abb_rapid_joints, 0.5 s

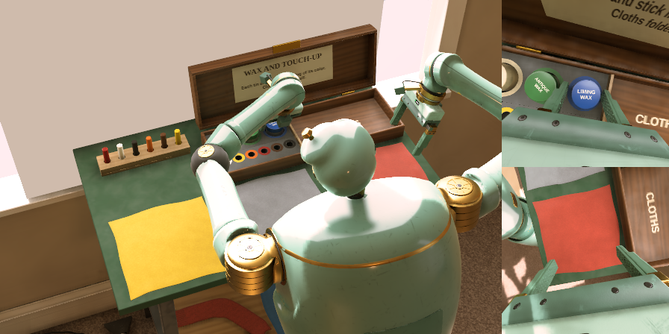R joints 103 74 -56 122 158 -121 4, 443 -283 936, 0 34 -94, 100 1 1, 110. L joints 108 4 -80 71 96 -108 100, 686 -13 852, 43 1 -90, 1 -100 -1, 61. Torso joints 131. Base. Camera -762 534 2272, 66 -22 -72, -33 -94 -2
T_ROB_R: MoveAbsJ [102.9,74.1,-55.8,121.8,157.8,-121.3,4.4], vmax, fine, tool0;
T_ROB_R: g_MoveTo 110.0;
T_ROB_L: MoveAbsJ [108.3,3.7,-80.1,70.6,96.0,-107.6,99.6], vmax, fine, tool0;
T_ROB_L: g_MoveTo 61.3;
Set_torso [130.7];
Set_base [0.0,0.0,0.0];

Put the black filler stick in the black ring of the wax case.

T_ROB_L: MoveAbsJ [108.6,3.6,-80.0,70.6,96.3,-107.8,99.8], vmax, fine, tool0;
T_ROB_L: g_MoveTo 54.4;
Set_base [0.1,0.0,0.0];
